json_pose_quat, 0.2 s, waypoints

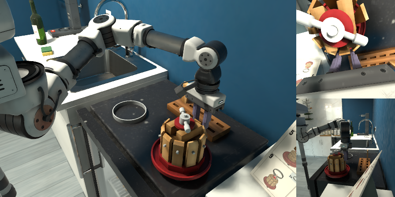R 662 -210 129, 0 0 -100, 12 99 0, 29. Base. Camera 175 -510 568, 56 63 -54, 75 -67 0
{"arm": {"position": [0.662, -0.210, 0.129], "rotation": [0.000, -0.059, -0.998, -0.002], "gripper": 0.029}, "base": [0.000, 0.000, 0.000]}

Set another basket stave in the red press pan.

{"arm": {"gripper": 0.044}}
